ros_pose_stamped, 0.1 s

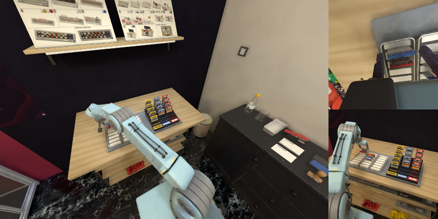R 754 300 86, 32 -1 -95, 0 -100 1, 72. Base. Camera 15 146 740, 67 -35 -65, -46 -89 0
pose: {position: {x: 0.7543, y: 0.2997, z: 0.0858}, orientation: {x: 0.986, y: -0.001, z: 0.164, w: 0.007}}
gripper: {position: 0.0720}
base: {forward: 0.0000, left: 0.0000, turn_left: 0.000}

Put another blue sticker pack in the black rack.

pose: {position: {x: 0.7534, y: 0.2970, z: 0.0683}, orientation: {x: 0.986, y: -0.001, z: 0.164, w: 0.006}}
base: {forward: 0.0000, left: 0.0002, turn_left: 0.000}
